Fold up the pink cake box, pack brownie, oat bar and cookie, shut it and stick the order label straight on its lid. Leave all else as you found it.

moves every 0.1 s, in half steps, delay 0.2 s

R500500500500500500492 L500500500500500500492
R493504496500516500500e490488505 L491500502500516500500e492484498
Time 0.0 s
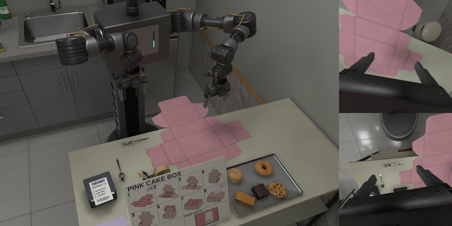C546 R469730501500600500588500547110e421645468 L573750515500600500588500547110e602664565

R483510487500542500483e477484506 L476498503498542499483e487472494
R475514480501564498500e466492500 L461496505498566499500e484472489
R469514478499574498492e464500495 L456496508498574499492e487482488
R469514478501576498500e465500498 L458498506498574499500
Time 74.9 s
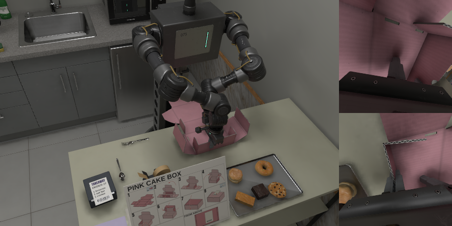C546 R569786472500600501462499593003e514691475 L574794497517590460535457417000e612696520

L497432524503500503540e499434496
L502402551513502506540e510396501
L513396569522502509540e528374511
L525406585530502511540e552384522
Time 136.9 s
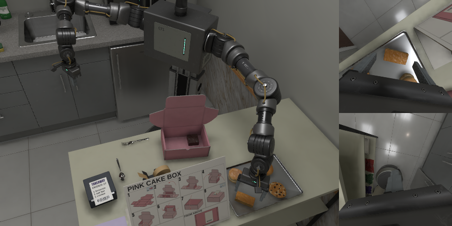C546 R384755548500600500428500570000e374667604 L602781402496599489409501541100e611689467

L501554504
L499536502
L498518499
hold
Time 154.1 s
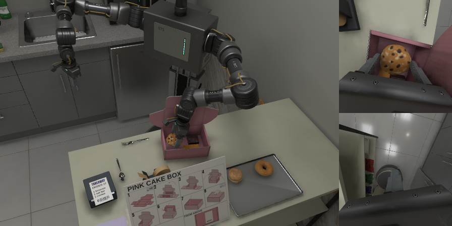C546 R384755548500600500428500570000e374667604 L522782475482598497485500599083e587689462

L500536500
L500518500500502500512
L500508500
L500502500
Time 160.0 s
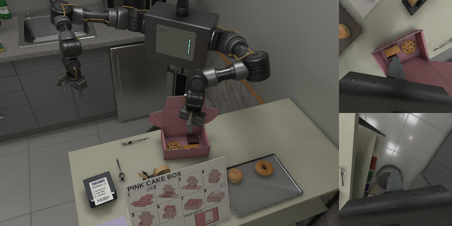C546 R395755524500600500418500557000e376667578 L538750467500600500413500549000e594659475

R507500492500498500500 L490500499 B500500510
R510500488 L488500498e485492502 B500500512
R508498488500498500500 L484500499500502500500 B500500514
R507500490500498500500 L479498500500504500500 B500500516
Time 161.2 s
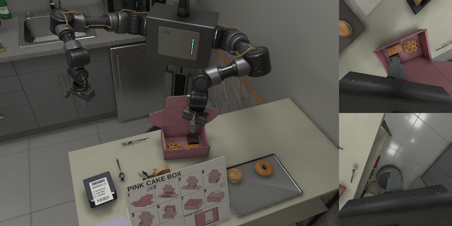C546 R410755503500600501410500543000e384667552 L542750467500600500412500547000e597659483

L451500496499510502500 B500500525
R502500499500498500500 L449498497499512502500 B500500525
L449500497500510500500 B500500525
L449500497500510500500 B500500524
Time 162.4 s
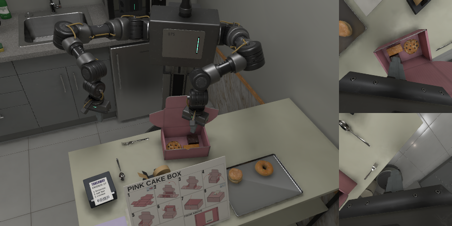C546 R431755482500600501403500524000e395667526 L541750467500600500412500547000e593660494

R489498509500502500500 L470500497500506500500 B500500509
R489500509 L475498499500504500500 B500500507
R491500508500502500500 L479500500500504500500 B500500504
R491500508500504500500 L485500500500504500500
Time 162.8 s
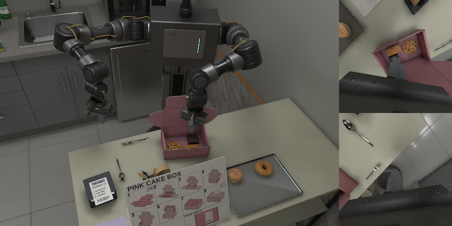C546 R433755481500600501403500523000e396667524 L539750466500600500413500549000e590660496

R491500508 L487500500
R491500508e496494507 L490498499
R494500507 L492500500500502500500
R497498503
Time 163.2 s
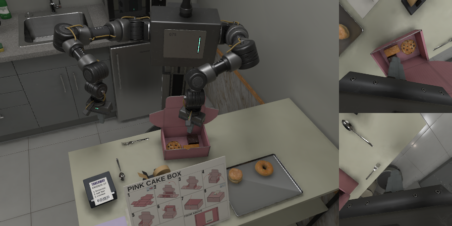C546 R432755482500600501403500524000e395667526 L537750466500600500413500550000e587661496

hold
L502498501
hold
hold
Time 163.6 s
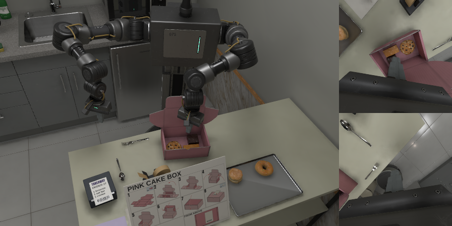C546 R431755482500600501403500525000e395667526 L536750466500600500414500551000e587661496

hold
R541502487504518495500 L516472509496492501500
R583502473509534490500 L531444516491482502500
R613502463512546487500 L544420520487476502500e567438520
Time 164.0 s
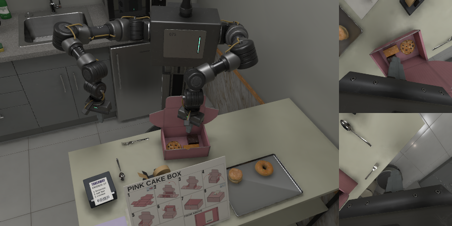C546 R432755482501600501404501527000e395667525 L537749467500600500413500550000e588660496

R620502461512548487500 L546420520487476502500e558426530
R618502462513548485500 L537418522487476502500e548424535
R613504463513548485500 L524414526489476503500
R611504462513548485500 L511412526489474503500e526434539
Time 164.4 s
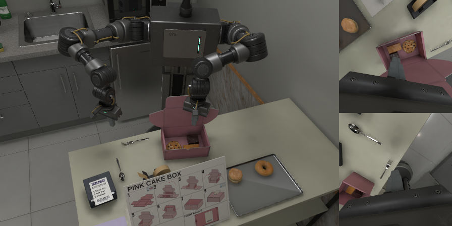C546 R454756474511599507417505555000e407669513 L545734470499600491407502536000e599647501

R612504461513548485500 L505412525489474503500e513424548
R617502458513548485500 L501418532487474502500e504426549
R615502459511548484500 L501428546487474502500
R614504461510548486500 L495452565487474502500
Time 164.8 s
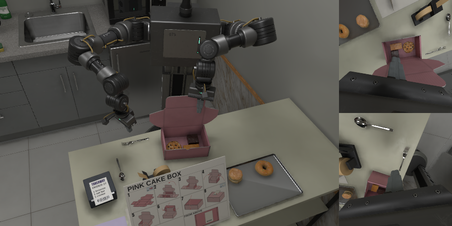C546 R475757467523597511438506578000e419673504 L546718475499598482402503519000e603634510

R613506465510548486500 L491478579487474502500e492458535
R614516476513548485500 L487498586487474502500e476454537
R605530490513546485500 L487510584487474502500e467460534
R585554502510538488500 L490530574487474502500
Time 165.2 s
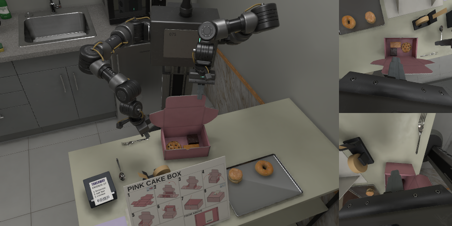C546 R494758461533594510462504593000e430680498 L545712487501597474400502504000e602625516

R559574505505528491500 L492548556489474503500
R532570505 L498544522493482502500
R510554501501506498500e504532499 L501528490
R501532498e505512497 L504512472
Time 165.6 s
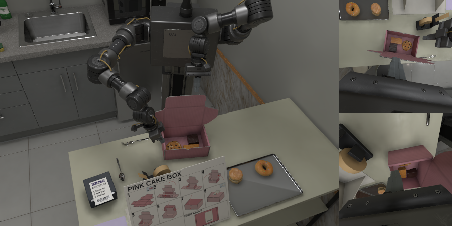C546 R509770461542591506485500599000e435692496 L544719500505594466401500486000e594624517

R500524500 L507508471502500501500
R501512502 L507508469510500501500
L508510461520500502500
L508518452530500505500
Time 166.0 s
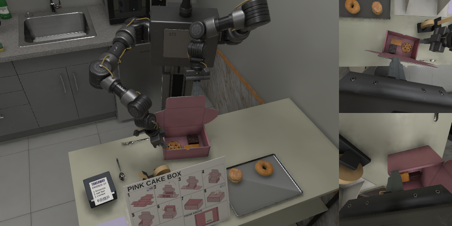C546 R510774461542591506486500599000e436694496 L544720495504594467401500485000e595626515

L509530448534500506500
L509544448534500504500
L509560448530502503500
L508574452527502502500
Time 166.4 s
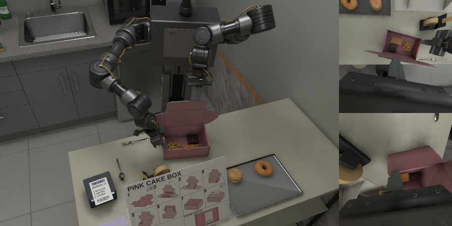C546 R510774461542591506486500599000e435694496 L545722487502599483401499485000e601633510

L508576459520500504500
L506576475512500502500
L503572489e494546477
L501566504e493536483
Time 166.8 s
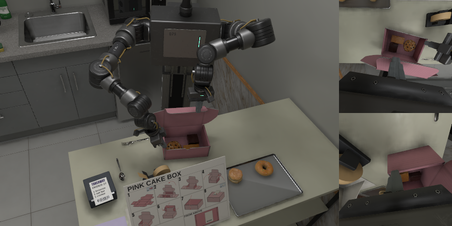C546 R510774461542590506486500599000e435694496 L546734479500600498401500485000e600644503

L500558515e498532487
L497552524e500528487
L496544526
hold
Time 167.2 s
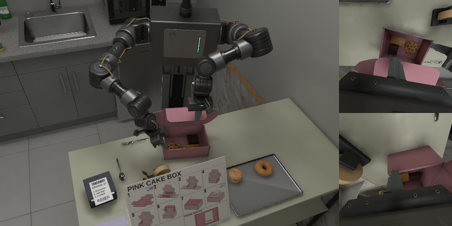C546 R510774461542590506486500599000e435694496 L546745479500600499401500486000e599651500

R500504500 L501502502
R500486500 L503466484
R499466502 L506438475
R499448504 L504414474
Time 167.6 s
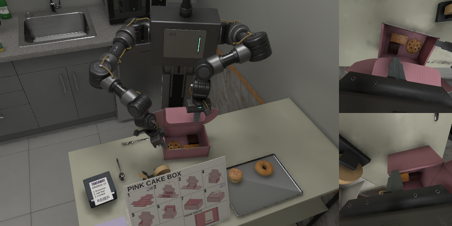C546 R509773461542591506486500599000e435694496 L546748481500600500401500486000e599651499

R493446508500500500510 L508408481500496500510
R488446511499500504506 L522430490500480500507
R483450514499500510508 L541464496500462500508
R482452518498500514500 L556490500502450501500
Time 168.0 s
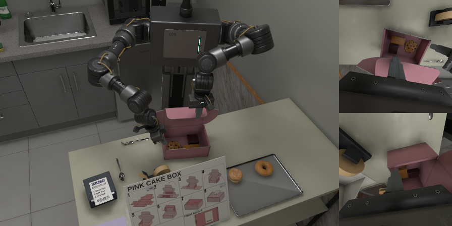C546 R509765462542591506486500599000e433688496 L547734478500600500401500484007e601642504

R480456519497500516507 L562496502502446501506e558498509
R479456523498500514500 L561494504500446500500
R474458525500500515504 L557492507500448500500
R471458527500500515500e498450508 L553494510500448500500
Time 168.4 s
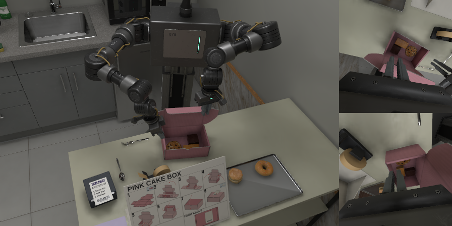C546 R505755465533594504486501599008e432680497 L559730477500600500413500450010e611642505

R472458525498498514503e499440510 L550498513500446500506
R477458522498498514500e500432513 L546502520500446500500
R478456525499500516503e504432514 L539504529500446500503
R477458529499500516500e506438514 L532508541500448500500e534490519
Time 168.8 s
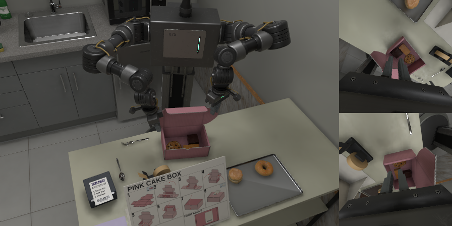C546 R500747470524597503485501599015e431670499 L568730480500600500435500424016e621643507

R476462532497500516504e506440516 L525512547501448498503e530486519
R476468539497500516500e505440518 L520514552500446500500e526490516
R479476544497500516503e511440518 L515518555500446500503
R483484549499500516500e512454514 L509520553500446500500
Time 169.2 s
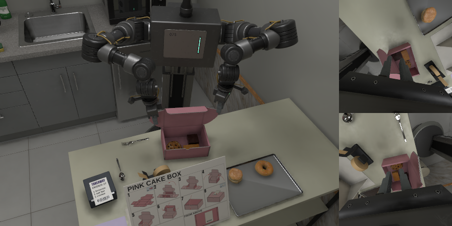C546 R496741475516599502486501599022e432658502 L573731487500600499461500408022e628642511

R489492551499500516503e512468508 L504524549502446501503
R489498549500500515500e513478504 L496526547502448501500
R491502543498500512500e513474506 L491524543502454501500
R493502531500500508500e515476507 L493518531500468500500
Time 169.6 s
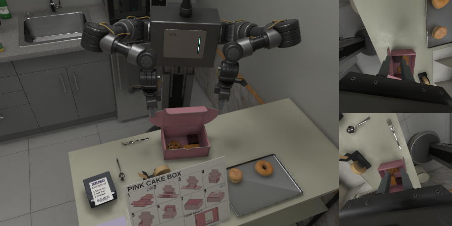C546 R493738484505600500486500599028e434651504 L575735496500600499495499400028e630644511

R498500520e512476508 L495508517500482500500
R499500510501500502500
hold
hold
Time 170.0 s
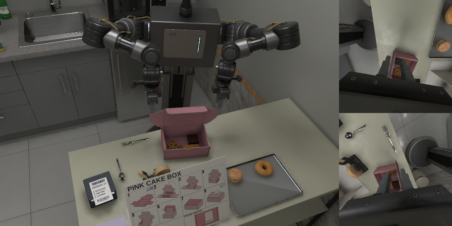C546 R492738489501600500486500599028e436647505 L573738502500600499514499401028e630645510

hold
R500500500 L500500500
R500502500500500500497 L502504501500500500497
R500522500 L501524502
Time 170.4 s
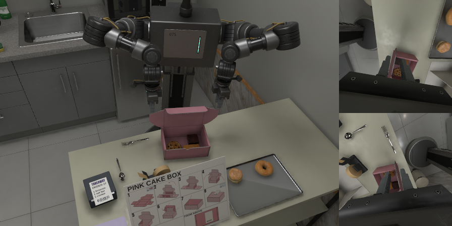C546 R492738490500600500486500599028e436647505 L573738501500600500514500401028e630645510

R500544500 L499544502
R500560500500498500497 L498560501500500500497
R500560500 L499560498
R500540500500500500496 L500540500500500500496
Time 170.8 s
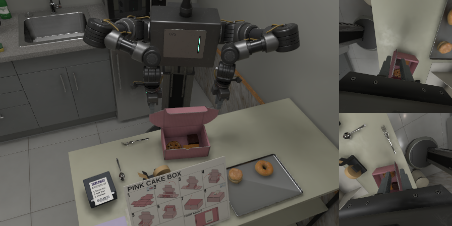C546 R492745490500600500486500599022e437652503 L573745502500600500514500401022e629650507

R499518502
R501502502498500499496 L501502502500500500496
hold
R499500502500500500496 L500500500500500500496
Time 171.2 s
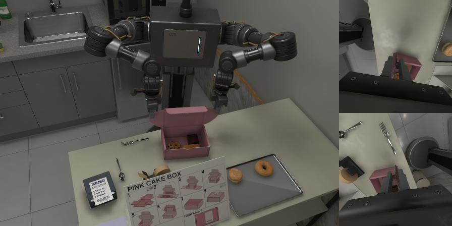C546 R492750490500600500485500599014e437655501 L573750502500600500514500401014e628654505

hold
R499500498500500500497 L500500500500500500497
hold
R500498500500500500497 L499498502500500500497
